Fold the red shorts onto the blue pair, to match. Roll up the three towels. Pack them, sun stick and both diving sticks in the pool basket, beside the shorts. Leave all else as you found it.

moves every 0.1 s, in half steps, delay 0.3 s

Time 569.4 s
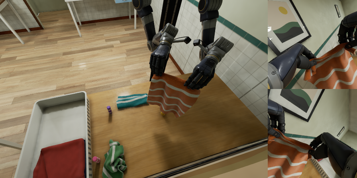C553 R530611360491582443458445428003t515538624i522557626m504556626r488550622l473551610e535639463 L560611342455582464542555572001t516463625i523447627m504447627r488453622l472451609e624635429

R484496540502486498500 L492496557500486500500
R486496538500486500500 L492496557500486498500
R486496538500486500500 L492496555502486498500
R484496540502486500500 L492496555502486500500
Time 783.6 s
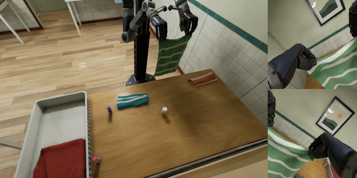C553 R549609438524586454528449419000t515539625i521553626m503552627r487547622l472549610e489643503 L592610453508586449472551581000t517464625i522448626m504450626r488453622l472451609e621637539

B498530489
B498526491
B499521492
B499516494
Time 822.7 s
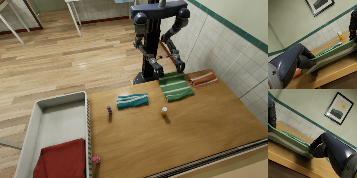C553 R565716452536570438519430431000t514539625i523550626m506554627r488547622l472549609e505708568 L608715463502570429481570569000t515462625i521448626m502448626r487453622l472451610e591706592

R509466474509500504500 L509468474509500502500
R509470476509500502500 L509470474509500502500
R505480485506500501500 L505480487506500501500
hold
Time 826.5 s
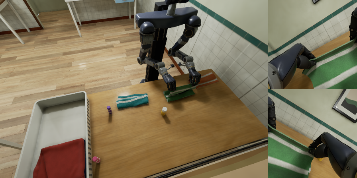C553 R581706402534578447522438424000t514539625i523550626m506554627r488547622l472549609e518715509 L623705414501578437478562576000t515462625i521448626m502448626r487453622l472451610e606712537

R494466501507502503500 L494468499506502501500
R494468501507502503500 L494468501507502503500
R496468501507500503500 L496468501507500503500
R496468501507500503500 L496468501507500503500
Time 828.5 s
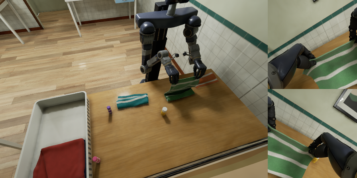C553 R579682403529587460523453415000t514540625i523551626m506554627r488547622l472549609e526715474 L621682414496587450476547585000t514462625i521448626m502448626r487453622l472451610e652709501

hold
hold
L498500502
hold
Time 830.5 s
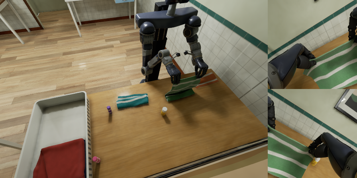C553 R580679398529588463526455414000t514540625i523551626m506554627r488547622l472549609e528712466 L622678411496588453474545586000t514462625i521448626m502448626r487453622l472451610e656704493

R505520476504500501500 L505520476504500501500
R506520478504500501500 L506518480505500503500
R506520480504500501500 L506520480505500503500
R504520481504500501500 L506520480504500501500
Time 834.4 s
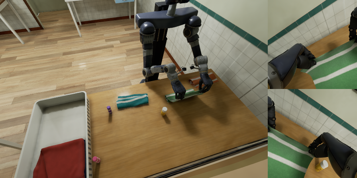C553 R586693377525594477529470409000t515540625i523551626m506554627r488547622l472549609e530707456 L628693390493594466470530591000t514462625i521448626m502448626r487453622l472451610e657700486

R493478522496500499500 L493478522496502499500
R493478522496500499500 L494478522496502499500e507498503
R494478522496500499500 L494478522496500499500e506496501
R494478522496500499500 L494476522495500497500
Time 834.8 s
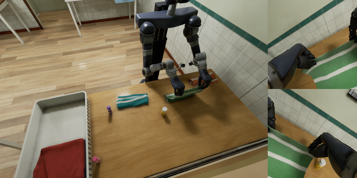C553 R584688382527592473529466411000t515540625i523551626m506554627r488547622l472549609e529708458 L626688395493593463471534590000t514462625i521448626m502448626r487453622l472451610e657701487

R494476522498500498500 L494476522495500497500
R494476520498500498500 L494476520496500499500
R494476518496500499500 L494476520
R494474518496500499500 L494474520498500498500
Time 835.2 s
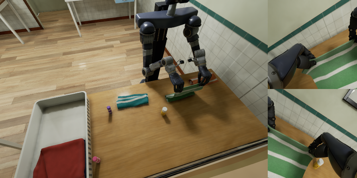C553 R583683386528591470528463412000t515540625i523551626m506554627r488547622l472549609e529709459 L625683400495591459472538588000t514462625i521448626m502448626r487453622l472451610e658700488

R496476517498498498500 L496474517496500499500
R496486511 L496484511
R497494505
hold
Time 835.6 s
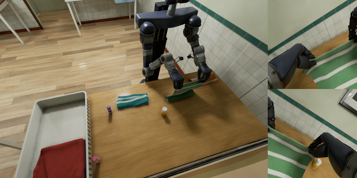C553 R582678390529590468528460413000t515540625i523551626m506554627r488547622l472549609e529708458 L624678403496590457472540587000t514462625i521448626m502448626r487453622l472451610e658699486

hold
hold
hold
hold
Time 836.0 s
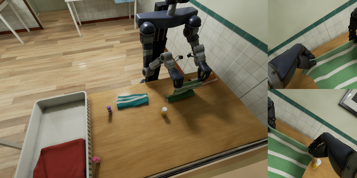C553 R582677390529590468528460413000t515540625i523551626m506554627r488547622l472549609e529708458 L624677404495590457472540587000t514462625i521448626m502448626r487453622l472451610e658699486

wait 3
R502504491 L502504491502500500500
R504508483502502502500 L506510482504500501500
R506510478504502501500 L506512478504500501500
R506512478504500501500 L506512478504500501500
R506514480504500501500 L506512480504500501500
R504512481504500501500 L506512480504500501500
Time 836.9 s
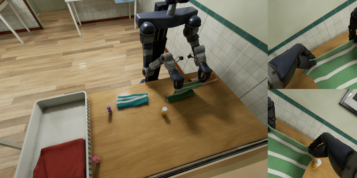C553 R583679387528591469528461412000t515540625i523551626m506554627r488547622l472549609e530707456 L625679401495591459472538588000t514462625i521448626m502448626r487453622l472451610e658699485

R504512481502500502500 L506514480504500501500
R504514481502500502500 L504514483504500501500
R504516483504500501500 L504514483504498501500e505494495
R504514483504500501500 L504514483502498502500e505494495
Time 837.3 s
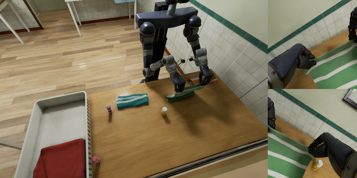C553 R584682382527592472528465411000t515540625i523551626m506554627r488547622l472549609e530706454 L626682396494592462472535589000t514462625i521448626m502448626r487453622l472451610e658698484

R504514483504500501500 L504516483502500502500
R505516485 L505518485504500501500
R505516485502500502500 L505516485504500501500
R503518485505500503500 L505516485502500502500
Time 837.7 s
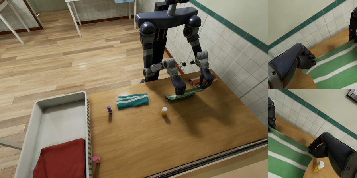C553 R585686378526593475529468410000t515540625i523551626m506554627r488547622l472549609e531705453 L627686392493593465471532590000t514462625i521448626m502448626r487453622l472451610e659697483

R503518485 L505518485502500502500
R503518485502500502500 L503520485504500501500
R503520485504500501500 L503520487504500501500
R503518485e494496493 L503518487502500502500
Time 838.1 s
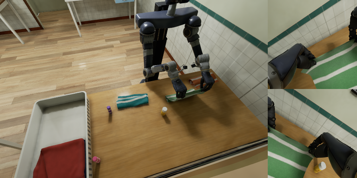C553 R586690374525594478529471409000t515540625i523551626m506554627r488547622l472549609e531705452 L629690388492594468471529591000t514462625i521448626m502448626r487453622l472451610e659696482

R501510494 L503510493
R498502500500502500500 L500502500
hold
R500498502500500500500i496481491
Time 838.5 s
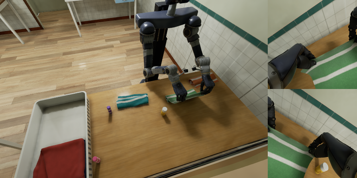C553 R587694371524595480530473408000t515540625i523551626m506554627r488547622l472549609e530704451 L629695384491595470470526592000t514462625i521448626m502448626r487453622l472451610e658696482

hold
hold
hold
R498500500 L500500500502500500500
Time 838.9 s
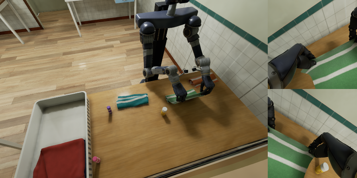C553 R587695371524595480529473408000t515540625i523551626m506554627r488547622l472549609e530704451 L629695384491595470470526592000t514462625i521448626m502448626r487453622l472451610e658697482

R501510494504500501500 L503510493504500501500
R503522487509500502500 L505520485507500503500
R506526482509500502500 L504526481509500502500
R506528482509500502500 L504526483509500502500
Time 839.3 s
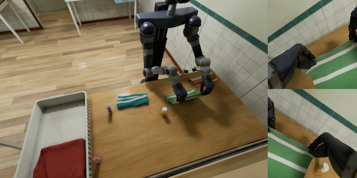C553 R587696370524595482529475408000t514540625i523551626m506554627r488547622l472549609e531704451 L630696384491596472470524592000t514462625i521448626m502448626r487453622l472451610e658696481

R505528485509500502500 L505526485509502502500
R503528487509500502500 L505528485509502502500
R503528487509500504500 L505528485509500502500
R503528485509500504500 L503528485509500504500
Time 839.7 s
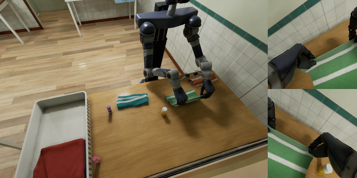C553 R589702366522597488530482406000t514540625i522551626m506554627r488547622l472549609e532702448 L631702379489597479471517594000t514462625i521448626m502448626r487453622l472451610e658695479

R503530485511500502500 L503530487509500504500
R503532487511500502500 L503532487511500504500e501488485
R504530489509500504500 L503532487511500502500e501486484
R504532489511500504500 L504530489511500502500
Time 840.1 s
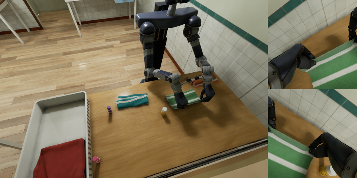C553 R590709363520598496530490405000t514540625i523551626m506554627r488547622l472549609e533700446 L632709376486598486470510595000t514462625i521448626m502448626r487453622l472451610e657693476

R502530489511500504500 L502528491511500504500
R500526492509500504500 L503526493509500504500
R501524496507500503500 L501526496507500503500
R502522498506500501500 L502524498506498501500
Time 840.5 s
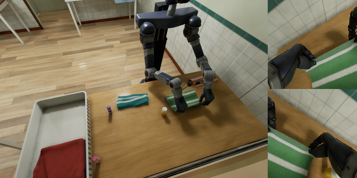C553 R590717360517598505530499405000t515540625i523552626m506554627r488547622l472549609e534697443 L633717373484599495470500596000t514462625i521448626m502448626r487453622l472451610e656691473

R500522498506500501500 L502522498506498501500
R500522498504500501500 L502520498504500501500
R500520498505502503500 L502520498504500501500
R500518498505502503500 L500518500505500503500
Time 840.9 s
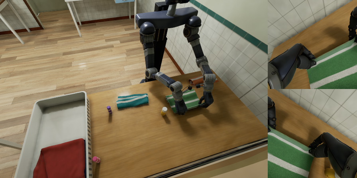C553 R591722359515598510530505405000t515541625i523552626m506554627r488547622l472549609e535696442 L633722372482598500470495595000t514462626i521448626m502448626r487453622l472451610e655690471

R500516500504500501500 L500516500505500503500
R500514500504500501500 L500514500504500501500
R500508500 L498508500
R498504502
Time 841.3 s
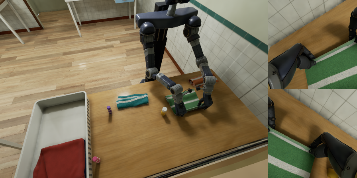C553 R591727358514598514530509405000t515541625i523552626m506554627r488547622l472549609e536695441 L633727372480598504470490595000t514462626i521448626m502448626r487453622l472451610e654689470

hold
hold
hold
hold
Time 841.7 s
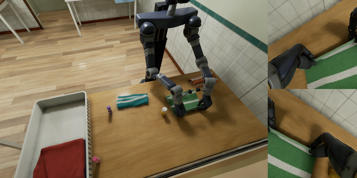C553 R591728358513598515529510405000t515541625i523552626m506554627r488547622l472549609e537695440 L633728371480598505470490595000t514462626i521448626m502448626r487453622l472451610e653689470

hold
R498498502493498497500t504529486i497484493m499489494r500503500l499502501 L501498504493500497500t504468486i499517493m502507496r500497500l499497500
R499498504487498495500t502509495i498500499m498503498r499510501l498511502 L501498504487500495500t502488495i500498500m501494499r499489501l498489501
R498498502483500496500t501485500i500518500m498515499r498528502l499522501 L501498504485500495500t502512499i502483501m501482500r499478502l499477501
R498496500483500496500t501477500i500522499m499519499r499529501l501526499 L500496502485500495500t502522499i503477500m501478500r500478500l501476500
R500496500489500496500t501473501i499519499m500515499r501518498l502518498 L500498498489500498500t501525500i501478499m501483500
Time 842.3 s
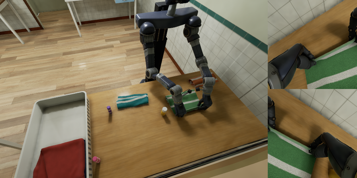C553 R591728358515598510531505405000t514541625i522553626m505555627r487551622l471553610e535697443 L633728371482598500470495595001t513463625i518448626m503446626r487449622l471447610e654691472

R499498496t500486500i499512499m500511499l501510498 L499498496t500513499i500487498m501491499r501492499l502492499
R501498496i499504500 L501498496t500503500r501494499l501495499
R501496496m500503500 L501496496i500499499
R501494496 L499494496r500497500
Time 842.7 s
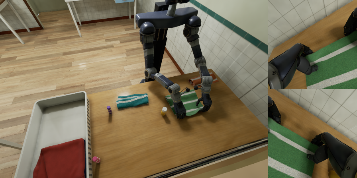C553 R591728357517598502530496405043t515516625i521576625m504574625r487577622l472578609e534700445 L634728371484598492470503595045t515484624i521424626m504424625r487427622l472423610e654694475

R501492496 L499490496
R502486498t500501500 L500486498
R500480502 L500482500
R498476502 L500476502
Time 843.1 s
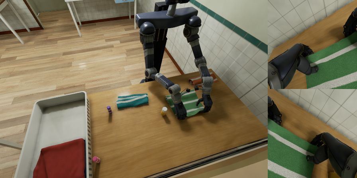C553 R591727356517598502530497405046t515516625i521577626m504577625r487577621l472580609e535699444 L634727369484598492470503595046t515484625i521423625m504423625r488422622l473420609e654693474

R498472502 L500472502e508486492
R498470502 L500470502
R500468502 L498468502
R498470502 L499470504
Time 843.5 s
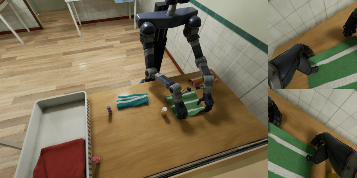C553 R591722356517598502530497405045t515517625i521577626m504577625r487577621l472580609e535697443 L634722369484598492470503595046t515484625i521423625m504423625r488422622l473420609e655691473

R498476502 L499476504
R498486502 L498486502
hold
hold
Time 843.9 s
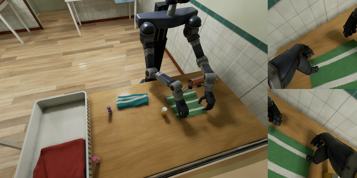C553 R591716356517598502530497405045t515517625i521577626m504577625r487577621l472580609e535696441 L634716369484598492470503595046t515484625i521423625m504423625r487422622l473420609e656689471

hold
R497498523502500500500t500492500i500508500m500508500r500508500l501508500 L496498521500502498500t500508500i500492501m500491501r500492500l500492500
R493498544502502500500t500483500i500517500m500516500r500516500l500515498 L492498541502502500500t500517500i500483501m500483501r500484500l500488499
R491500551m500515500r500515500l500513498 L490500547i500485500m500485500r500485500l500489498
R491500551502502502500 L489500545502502500500
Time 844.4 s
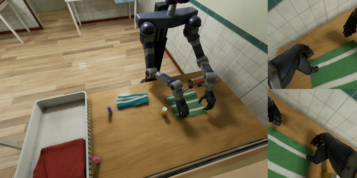C553 R591715356518598502530497405046t515517625i521577626m504577625r487578621l472580609e535697442 L634716369484598492470503595046t515484625i521422625m504423625r487422622l473420609e656690472

R490502549 L491502545l500497499
R492502547502502502500 L489502543502502500500
R490502547 L489502543502502502500l500499500e506514525
R490502549502502500500 L487502546502504502500l500499500
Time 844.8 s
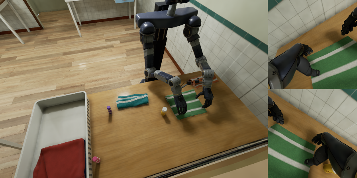C553 R590715367517598503529498404078t515500625i521593626m504593625r487594621l472595607e533702449 L632716379484599493472502596079t515500625i521406625m504406625r487406622l473407608e657695479

R488502548504502499500 L488502548
R488502548 L487502546502502500500
R487504546502500502500 L487504546
R487508546502500502500 L487506546504500501500
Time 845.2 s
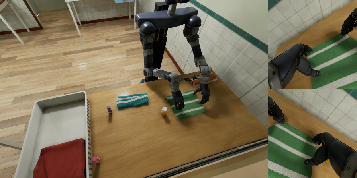C553 R587716378517598504527499404079t515500624i521594626m504594625r487594621l472595607e531707456 L629716389484599495474501596080t515501625i521406625m504406625r487405622l473405607e657699485

R487508546504500501500 L487508546
R487508546504500501500 L487508546
R485510546 L487510546504500501500
R487510544502500502500 L487510544e493514526
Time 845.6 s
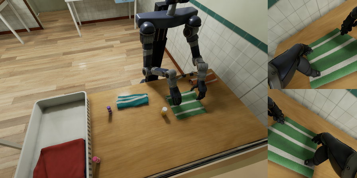C553 R585718388517598506527501404079t515500624i521594626m504594625r487594621l472595607e529711463 L626718399483599497474499596080t515501625i521406625m504406625r487405622l473406607e655704492

R494506528 L492506528
hold
hold
hold
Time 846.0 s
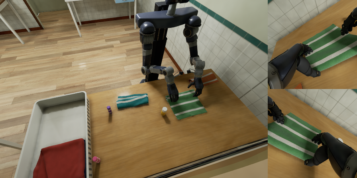C553 R582720397516598508526503404079t515500624i521594626m504594625r487594621l472595607e527713470 L624720409483598498474497596080t515501625i521406625m504406625r487405622l473406607e652708498

R498514498 L500516498
R497530497 L498530498
R500530498 L498528500
R500524500 L500522500
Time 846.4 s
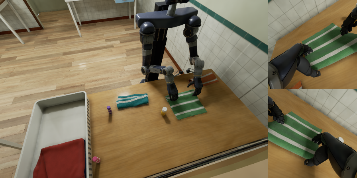C553 R582720397516598508527503404079t515500624i521594626m504594625r487594621l472595607e527713470 L624720409483598499474497596080t515501625i521406625m504406625r487405622l473406607e652708499

R500520502 L500520500
R498518502 L500518502
R498514502 L498516502
R498512502 L498512502
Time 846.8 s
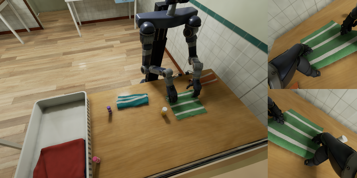C553 R582727397516598508527504404079t515500624i521594626m504594625r487594621l472595607e526714473 L624727408483598499474497596080t515501625i521406625m504406625r487405622l473406607e650710501

R500508502 L500508502
R500506502 L500506502
hold
R500502502500500500500m500501500
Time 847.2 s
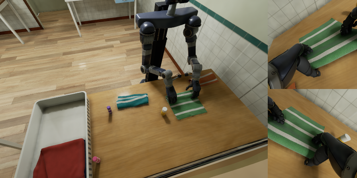C553 R582730397516598508527504404079t515500624i521594626m504594625r487594621l472595607e526715475 L624730408483598499474497596080t515501625i521406625m504406625r487405622l473406607e649710503

Rr500501500
hold
Rt500504500i500497500m500496501r500496500l500496501 Lt500497500i500504500m500504500r500503500l500504502
Ri500496500m500495501r500495500l500496502 Lt500496500i500505500m500505500r500504500l500505502
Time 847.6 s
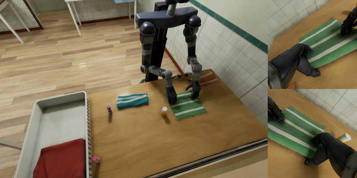C553 R582730397516598507526503404079t515500624i521594626m504594625r487594621l472595607e526715475 L624730408483599498474497596080t515501625i521406625m504406625r488406622l473406607e649710503

R500504502t500505500i500496500m500495500r500495500l500497501 L498504502500498502500i500505500m500505500r500505500
Rt500504500i500496500m500495500r500495500l500491501 L498502502t500496500i500505500m500505500r500505500l500506501
Rt500504500i500496500m500495500r500495500l500493501 Li500505500m500505501r500505500l500504500
R498502502502500500500t500504500i500496500m500495500r500495500l500494500 Lt500496500i500505500m500505501r500505500l500503500
Rt500504500i500496500m500495500r500495500l500495500 Lt500497500i500505500m500505500r500505500l499503500
Rt500504500i500496500m500495500r500495500l500495500 Lt500496500i500505500m499505500r500505500l500504500
